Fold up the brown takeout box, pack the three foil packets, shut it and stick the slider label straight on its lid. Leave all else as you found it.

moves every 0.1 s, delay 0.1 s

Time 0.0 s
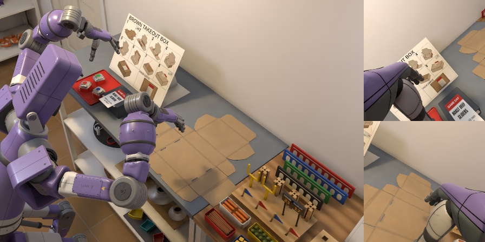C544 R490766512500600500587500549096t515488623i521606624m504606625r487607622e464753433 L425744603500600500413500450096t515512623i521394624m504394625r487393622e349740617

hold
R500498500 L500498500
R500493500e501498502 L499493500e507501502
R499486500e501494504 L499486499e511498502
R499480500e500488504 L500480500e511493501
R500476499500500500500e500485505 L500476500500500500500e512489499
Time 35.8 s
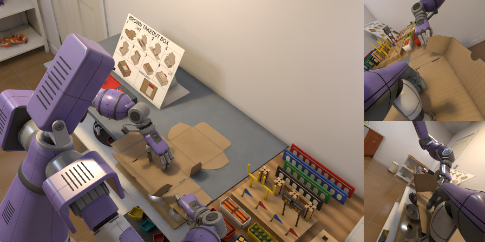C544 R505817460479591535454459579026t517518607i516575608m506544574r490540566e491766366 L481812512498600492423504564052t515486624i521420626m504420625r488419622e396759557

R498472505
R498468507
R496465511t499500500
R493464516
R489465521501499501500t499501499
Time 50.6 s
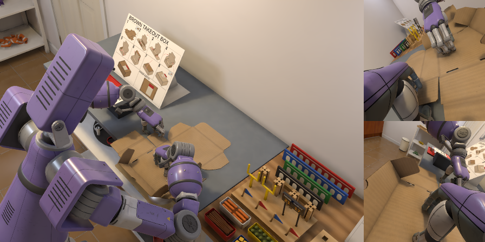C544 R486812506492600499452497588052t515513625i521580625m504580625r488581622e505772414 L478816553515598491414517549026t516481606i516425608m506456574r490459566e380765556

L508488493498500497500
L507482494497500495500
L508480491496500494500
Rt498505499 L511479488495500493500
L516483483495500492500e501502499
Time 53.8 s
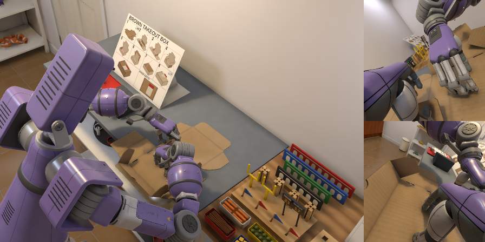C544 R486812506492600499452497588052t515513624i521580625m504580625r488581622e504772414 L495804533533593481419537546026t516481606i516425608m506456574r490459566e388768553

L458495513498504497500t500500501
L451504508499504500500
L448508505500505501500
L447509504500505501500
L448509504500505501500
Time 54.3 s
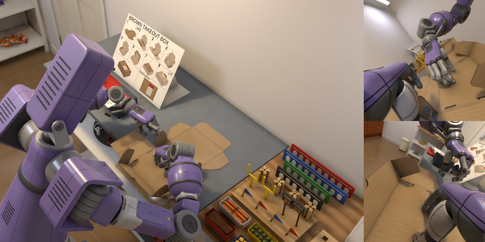C544 R486812506492600499452497588052t515513624i521580625m504580625r488581622e505772414 L472801539536590477424543549026t516482607i516425608m506456574r490459566e366765554

Rt496504500 L448509504500505502500e460477496
L448509504500506502500e463473496
L450511505500505501500
L454514504500505501500
L470522504
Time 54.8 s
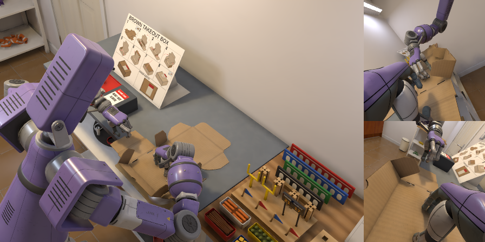C544 R486812506492600499452497588052t515513624i521580625m504580625r488581622e504772414 L441806541533591475429541557026t516482607i516425608m506456574r490459566e342750551

Rt497504501 L487527503
L497521502
hold
hold
Rt497504500
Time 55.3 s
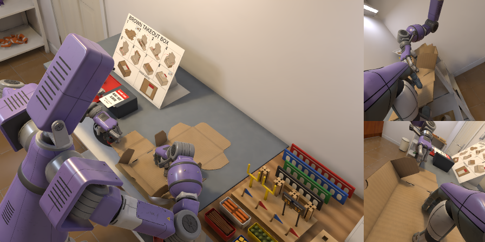C544 R486812506492600499453497588052t515513625i521580625m504580625r488581622e504772414 L435815542532591474430541558026t516482607i516425608m506456574r490459566e341753550

L502502500
L504510497
Rt497504499 L507516493
L511513489
L514503487
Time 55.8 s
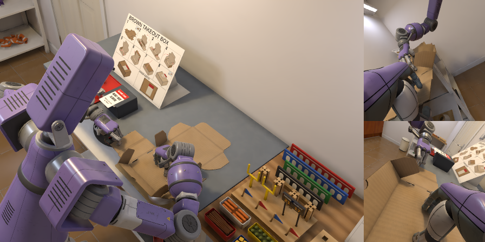C544 R486812506492600499452497588052t515513625i521580625m504580625r488581622e504772414 L436818540531591474430541558026t516482607i516425608m506456574r490459566e342756549

L513494487
L509486491
L506478496
L505472498t500500499
L508469497e499482507
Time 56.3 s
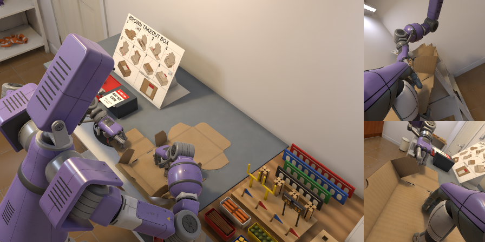C544 R486812506492600499452497588052t515513624i521580625m504580625r488581622e504772414 L441813535531591474430541558026t516482607i516425608m506456574r490459566e343756550

Rt497504501 L511466495
L515465491t500499500
L519466487t501499500
L524469485498500498500
L528473482496500496500t499499499
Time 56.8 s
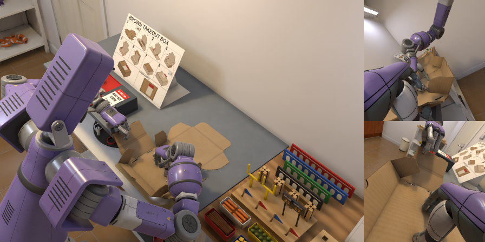C544 R486812506492600499452497588052t515513624i521580625m504580625r488581622e504772414 L447796530531591474430541558027t517482607i516425608m506456574r490459566e345750553

L530479480495500495500
L530485480495500494500
L529490480495500494500t500499500
L526495480495500494500
L523499481495500494500
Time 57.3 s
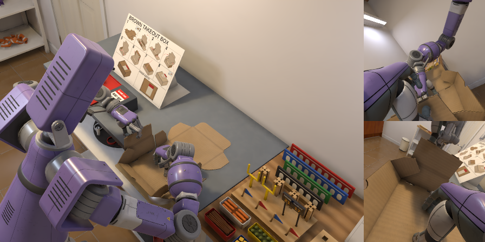C544 R486812506492600499452497588052t515513625i521580625m504580625r488581622e504772414 L461785519539586467434551555026t516481606i516425608m506456574r490459566e356759555

L518501486497500495500
L504501501500500500500t499500500e502498502
Rt497505500 L488499518504500505500
L478494530507500509500
Rt497504500 L477488533509500512500
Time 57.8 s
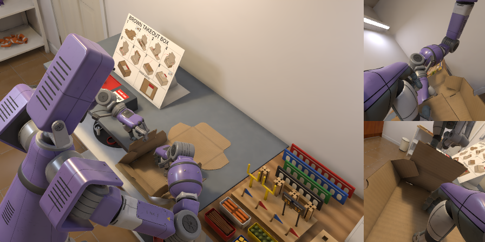C544 R486812506492600499452497588052t515513625i521580625m504580625r488581622e504772414 L464784518540585467434552555026t516481606i516425608m506456574r490459566e357758555

L483483527509500512500
L490481520508499510500
L496488511
L499496505501500502500
L501500502
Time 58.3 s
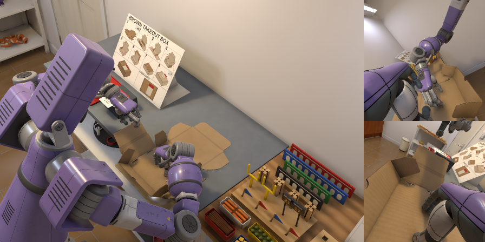C544 R486812506492600499452497588052t515514624i521580625m504580625r488581622e504772414 L457776529527594478427535559026t516481606i516425608m506456574r490459566e356750558

hold
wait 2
Lt501501501i500499502m500500501
Lt502505509i500493510m499499512r500501505
Lt503515516i501482516m498489533r499500524
Lt498524516i503476514m498461547r497473550
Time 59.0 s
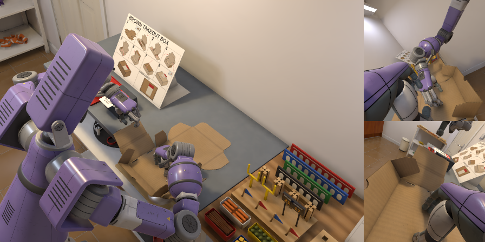C544 R486812506492600499452497588052t515513624i521580625m504580625r488581622e504772414 L457776529527594478427535560028t517483609i516422612m506457577r491460567e356750558

Lt499525508i504482506m499441537r497446550
Lt500516501i504492501m500449518r498436529
Lt499507498i503496499m500474503r500463508
Lm500490499r500483498
Lr500492498
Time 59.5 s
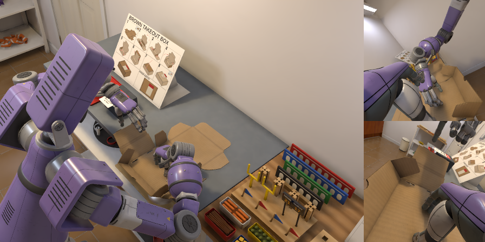C544 R486812506492600499452497588052t515513624i521580625m504580625r488581622e504772414 L457776529527594478428535560096t516511623i521397625m504397626r487400623e356750558

hold
L502501502t500492501i500503501m500504500r500502499
L505501504501501501500t500486501i500509501m500510500r500510500
L509502506503502502500t500484501i500511501m500513500r500512500
L513503507503502502500t500486500i500512500m500512500r500513500
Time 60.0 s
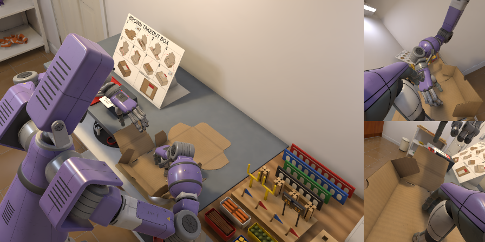C544 R486812506492600499452497588052t515513624i521580625m504580625r488581622e504772414 L458776530526594479428533561086t515502624i521401626m504401625r487401621e359751559

L515503509503502502500t500486500i500511499m500512500r500512500
L516503510504502502500t500486500i500511500m500512500r500512500
L518503511505503502500t500486500i500512500m500512500r500512500
L520504511505503503500t500495500i500513500m500512500r500512500
L520504512505503503500t500498500i500512500m500511500r500510500
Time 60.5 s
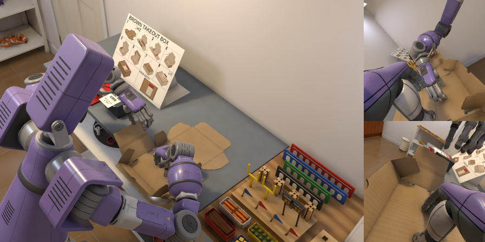C544 R486812506492600499452497588052t515513624i521580625m504580625r488581622e504772414 L465778534522596484429527566050t515483624i521417625m504418625r487418621e368754560

L520504513505503503500t500499500i500505500m500505500r500505500
L521504513505503503500i500503500m500504500r500503500
L521504512505504503500t500497500
L520505512505504503500i500503500
L520508512504503504500t501488497i499509498m500504499
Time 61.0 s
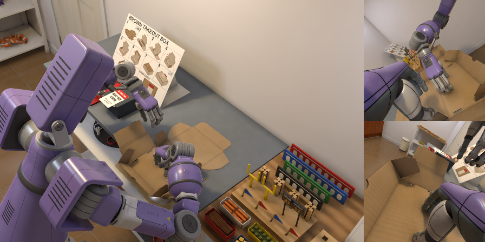C544 R486812506492600499452497588052t515513624i521580625m504580625r488581622e504772414 L475779540516598492433517572036t515479624i521428625m504429625r487428621e383755560

L519511511502503505500t500497500i500502500m500501500
L517512510499502506500t499501500i500498500m500499500e525496498
L514514509497502506500
L510514507496501506500t499503501
L508514505496501506500
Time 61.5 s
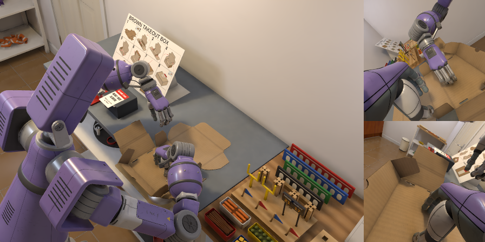C544 R486812506492600499452497588052t515513624i521580625m504580625r488581622e504772414 L484785545505600491435510576032t515476624i521430625m504429625r487428621e399754558

L506513504496501506500
L506513504496501505500
Rt497503500 L506511503496500504500
L505510503496500504500
L504509502497500504500
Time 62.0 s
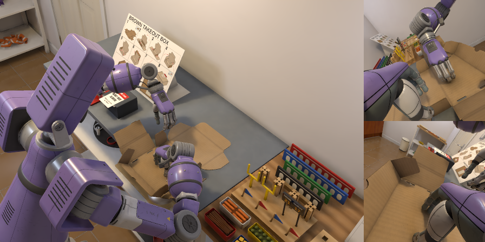C544 R486812506492600499452497588052t515513624i521580625m504580625r488581622e505772414 L486791546496599484436509576033t515477625i521429625m504429625r487428621e405754556

L503507502498500503500
L502505502
hold
hold
hold
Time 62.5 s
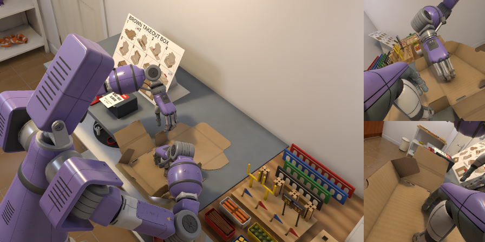C544 R486812506492600499452497588052t515513624i521580625m504580625r488581622e504772414 L487794547492598481435509576033t515477625i521429625m504429625r487428621e408755555

L501509500496501504500t500496500i500502500m500503500r500503500
R500514499t497504500 L502516499493501507500t500494500i500504500m500504500r500505500
L502520499491501508500t500494500m500504500r500505500
R500515499 L502520500491501508500t500495500i500504500m500504500r500505500
L502521499492502508500t500495500i500504500m500504500r500505500
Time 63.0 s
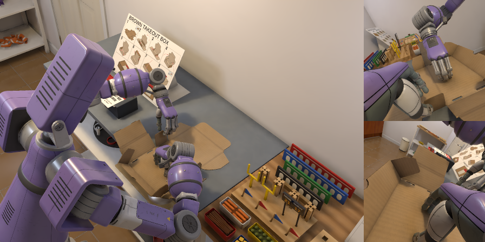C544 R486812506492600499452497588052t515513624i521580625m504580625r488581622e504772414 L486800546483594472435511576024t515471625i521433625m504433625r487433621e414756552

L502519499493502507500t500496500i500504500m500504500r500505500
R500516499 L501512500495501504500t500495500i500504500m500504500r500505500
Lt500495500i500504500m500505500r500505500
Rt497504501 Lt500495500i500504500m500505500r500505500
Lt500495500i500504500m500505500r500505500
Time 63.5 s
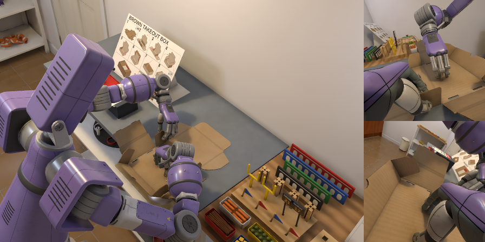C544 R486812506492600499453497588052t515513624i521580625m504580625r488581622e504772414 L486806545475590464436513576009t515464625i521440625m504440625r487442622e425755545

Lt500495500i500504500m500505500r500505500
L501501501501499500500t500494499i500504500m500505500r500505500
Rt497505500 L500499499504499498500i500505500m500505500r500504500
L499498497508500496500t500499500i500505500m499500500r500501500
L497497495511500494500m500499499
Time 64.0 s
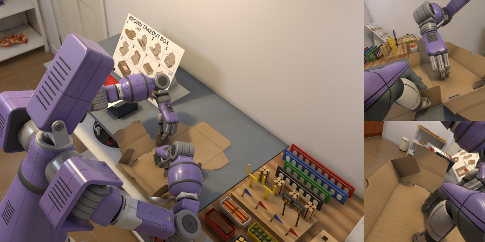C544 R486812506492600499453497588052t515513624i521580625m504580625r488581622e505772414 L486805544478593470436510576000t515461625i521445626m504445626r487447622e419757548

L496496493513499492500t502486495i499505498m500504498r501503499
L495496493514499490500t504472488i499511495m501508497r501504498e462503515
L494496493514499489500t506464481i499516491m501511495r501506497
L494497492513499488500
L493498492512500487500i498517492
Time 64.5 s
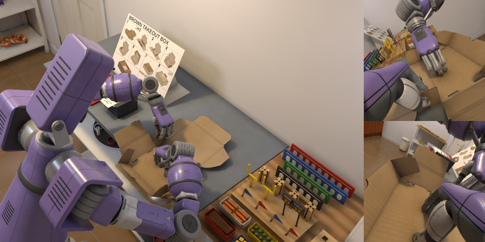C544 R486812506492600499453497588052t516513624i521580625m504580625r488581622e504772414 L483803541496600494435502576000t515459624i524447625m505447625r488447622e400759556

L492499492512500487500t505466482
L492500491512500487500
L492501491512500488500
Rt496505501 L491503491512499488500
L491505491512499487500
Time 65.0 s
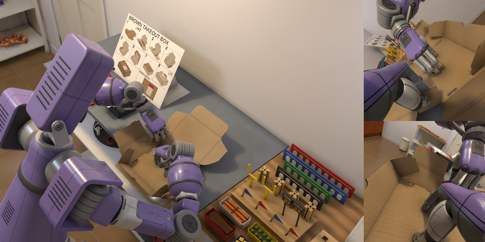C544 R486812506492600499453497588052t516513624i521580625m504580625r488581622e504772414 L480802538518597515435500576000t515459624i523447625m505446625r487447622e387760558

L491506491512500487500
L491507492512500488500
L492508493511499489500
L493508494510499490500
Rt496505500 L495508495508500492500
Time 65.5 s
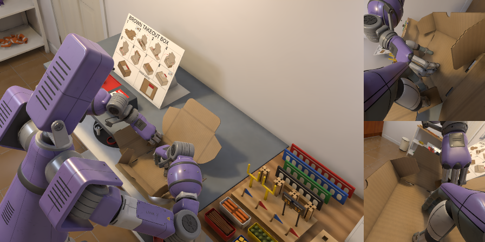C544 R486812506492600499453497588052t515514625i521580625m504580625r488581622e504772414 L477802535542583537434499575000t515459624i523447625m505447625r487447622e372763556

L497507497504500496500
hold
L501506501
Lt507466482m500510495
R500514499t498505499i500497500m500498500r500497500
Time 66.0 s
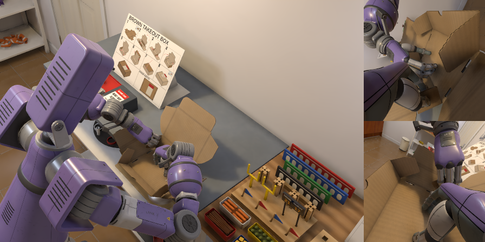C544 R486812506492600499453497588052t515514625i521580625m504580625r488581622e504772414 L476803534546579540434499575000t515459624i523447625m504447625r487447622e370764555

R499503498t499508499i500492500m500492500r500492500
R497488497t500512500i500488500m500488500r500488500
R494468496t501511500i500488500m500488500r500488500
R491456493504500502500t501510500i500489500m500489500r500489500
R482467488509502503500t500503500i500495500m500495500r500494500
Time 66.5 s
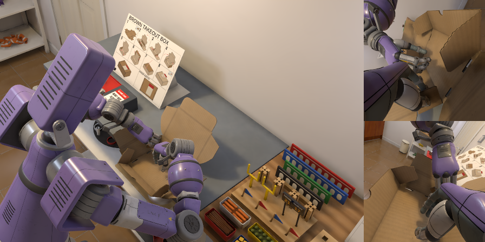C544 R484801505490599502452494588025t515526624i521566625m504566625r488567622e507769412 L476802534545580540434499575000t515458624i523447625m504447625r487447622e370764556

R474486483513503505500t500503500i500496500m500496500r500496500e495504464
R469498481516504507500t500503500e489510455 Lt507466482i496518491
R468504480517504507500t500503499i500497499
R468507481517504506500t501513497i500492498m500496499
R469507481517504506500t500501500i500499500m499500500
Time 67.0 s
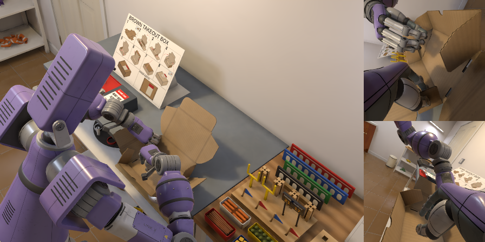C544 R470798497483595527459468586016t515531624i521561625m504562625r488563622e502772395 L476802534545580540434500575000t515459624i525447625m504447625r487447622e370764556

R469507481518505507500t501507498i500497499m500498499
R469507481518504507500t499495501i500504501m500502500
R468507481517504506500
R467508482517504506500t499495502i500504501 Lt507466482i495519490m501510495
R467509485517504506500m500500501
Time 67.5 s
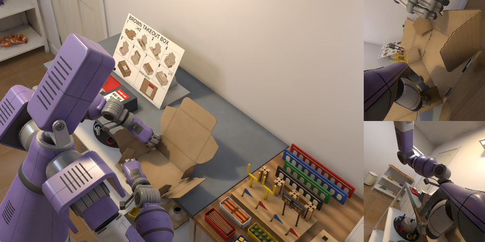C544 R450801487476576560472435571015t515532624i521561625m504562625r488563622e487775370 L476802534546579540434500575000t515459624i524447625m504447625r487447622e370764556

R470512490516504506500
R480520507511503504500 Lt508466482i499517492
R491526524
R497521529501500501500 Lt509466482i501516493m501511494
R502512525 Li503514494
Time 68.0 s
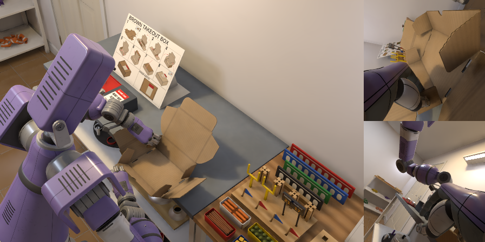C544 R441810493475564573479423560016t515531625i521562625m504562626r488563622e489780379 L476803534545580540434499575000t514458624i518446625m504447625r487447622e370764556

R507502518 Li501516493
R510495514 L499506501500499500500i498518491
R511492511 L498507499503499497500i500517492
R511493510r499500499 L496507498506499493500i503515493
R511494509 L494509496509499490500
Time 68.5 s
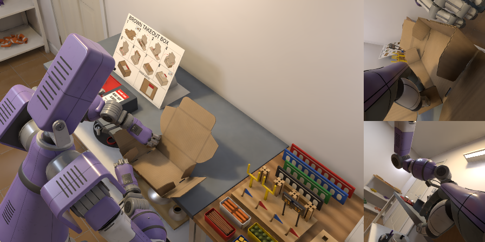C544 R445809500475564573479423560016t515531625i521562625m504562626r488562622e490781383 L476803534548576543434500575000t515458624i522447625m505447625r487447622e369765555

R510495509 L493510495511499488500i497518491r501505498
R506497506 L493511494512499487500i499517492
Rr499503501 L493512494513500487500
L493513494514500488500
Rr500504502 L494513494513500491500
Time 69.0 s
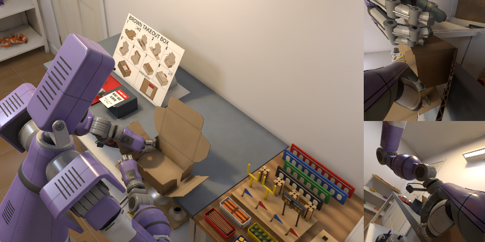C544 R449807503475564573479423560016t515531625i521562625m504562626r487561621e492780386 L473805531564552557434499575000t515458624i520446625m505447625r488447622e359772548

L497510497509500495500
Rr500504501 L499507500
hold
hold
L500507499504499501500
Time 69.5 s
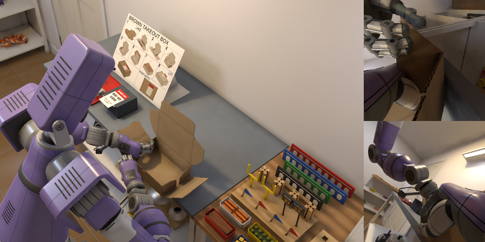C544 R449807503475564573479423560016t515531625i521562625m504562626r488563621e492780386 L472806530567541561434496575000t516458624i520446625m505447625r488447622e354778541

R502500502 L501509499508499501500
R508500507500501500500 L507509505507500501500
R514501514 L514508513503501501500
R519501519500501500500r499503501 L518509518t506468483
R521500521499502500500 L520508520501501500500
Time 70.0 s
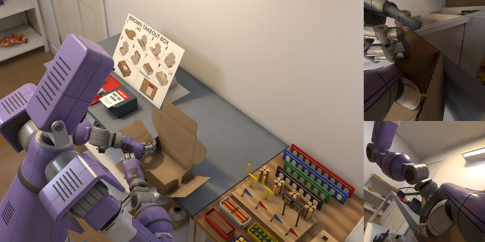C544 R452807506476564573479423560016t515531625i521562625m504562626r488562621e494779388 L475806532568537564435490575000t516457624i520445625m505447625r488448621e357779542

R521500520r498503501 L521508520
R520501520500502501500 L520508520501501499500
R520501520r498503501 L520508519501501499500
R519499518499502500500 L518508518502501499500
R514493505494501499500 L512508513
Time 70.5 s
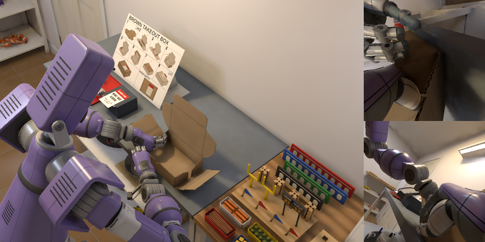C544 R461807515478564574481423561016t515531625i521562625m504562626r487562622e500776397 L486806541569538562437490577000t516457624i520445625m505447625r488448621e366776547

R509486491490500497500
R510479478487499496500
R517475473485500494500r501500500
R529473476486500493500r501498499
R539474480488499493500
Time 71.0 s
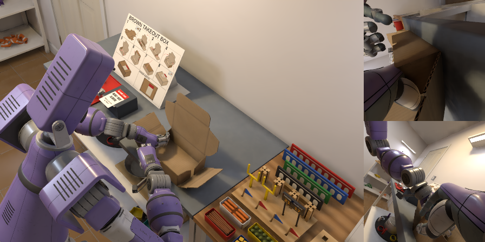C544 R469797506484579559476439575016t515531625i521562625m504562626r487565622e495778389 L488806542569537562437490577000t516457624i520445625m505447625r488448621e369775548

R544473483490498493500 Lt505468483i500519491m500512493r500503499
R545473483490498493500
R545474483491498493500
R546477482492497494500
R547485479496497496500
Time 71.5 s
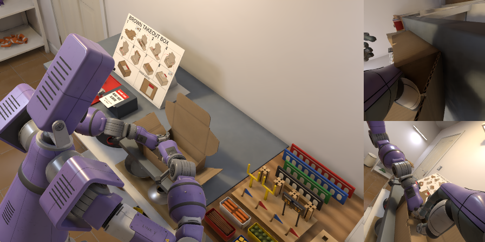C544 R492784496493590544467457584016t515531625i521562625m504562626r487563621e506758382 L488806542569537562437490577000t516457624i519445625m505447625r487448622e369775548

R547493475501496498500
R548502471506496500500
R547509470509495501500
R547513470511495502500
R545513471511495502500
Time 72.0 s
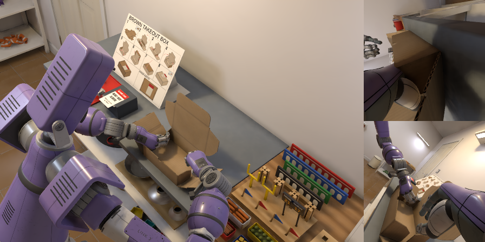C544 R519783479490585551459449576016t515531625i521562625m504562626r487563621e503755373 L488806542569537562437490577000t516457624i519445625m505447625r487448622e369775548

R543516472511495502500
R540520474510495502500
R525528485506497501500
R510530496
R502522501
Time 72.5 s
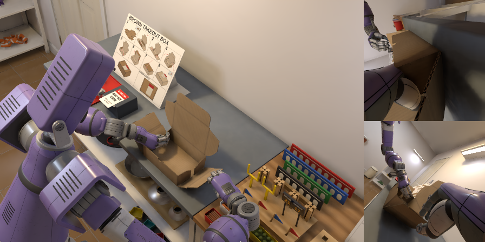C544 R534793469485577562456438565016t515531625i521562625m504562626r487563621e501762377 L488806542569537562437490577000t516457624i519445625m505447625r487448622e369775548

R500509501
hold
Lt504469484
hold
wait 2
R501501502
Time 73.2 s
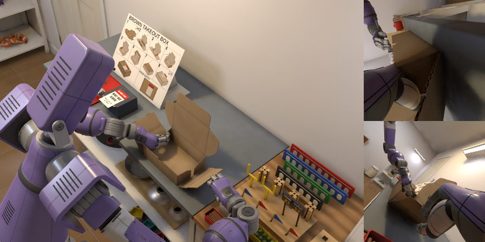C544 R534796469485577562456439566016t515531625i521562625m504562626r487563621e501765378 L488806542569537562437490577000t516457624i519445625m505447625r487448622e369775548

hold
hold
hold
R502504505501498501500t500495500i500505500m500506500r500505500
R503508510502497501500t500489500i500511500m500511500r500510500
R502507512501497500500t500488500i500512500m500512500r501511500
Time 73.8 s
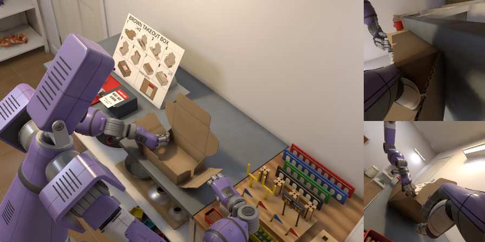C544 R535797470483576562455438564021t515529625i521565625m504565626r487566621e501766382 L488806542569537562437490577000t516457624i519445625m505447625r487448622e369775548

R499501510498497499500
R496492510493498496500r500504500
R494487510490498494500m500502500e508483497
R492485511487498492500
R490483513485498490500
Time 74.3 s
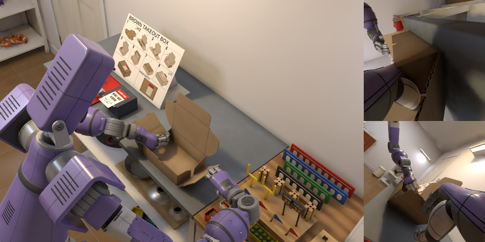C544 R533795474484581556450445566041t514519625i521575625m504574625r487575622e504764384 L488806542569537562437490577000t516457624i519445625m505447625r487448622e369775548

R489482515484497489500
R489483515483497489500m500501500
R487484516484498489500
R485485518485498489500 Lt504469484i500520491m500513493
R485489520488498490500
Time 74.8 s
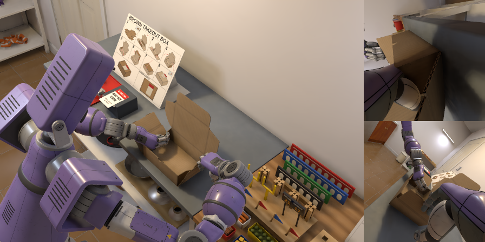C544 R527786481502596527438480576042t515518625i521575625m504575625r487576622e511753390 L488806542569537562437490577000t516457624i519445625m505447625r487448622e369775548

R485492521490498492500m500501500 Li500519491m499514492
R484497522495497497500 Li498518492m497516491
R484503522501496501500
R486509520506497506500 Lt504469484i502522489m500513492
R489514516510497510500
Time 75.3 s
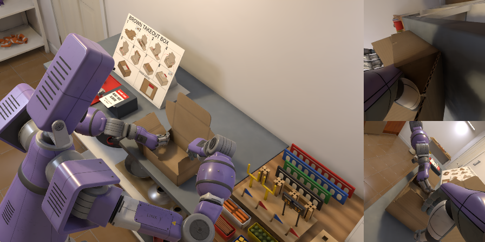C544 R519784492507598518433491574042t515518625i521575625m504576625r487576622e513754400 L488806542569538562437490577000t515457624i516445625m505447625r487448622e369775548

R493518513512497512500
R496519511511498512500e493518502 Li499518492m498515491
R497519509509498512500e493516503 Li498517492m497516490
R497518508508498512500 Lm498515491
R497518507508499511500m500499500 L501508504501500500500m501511493
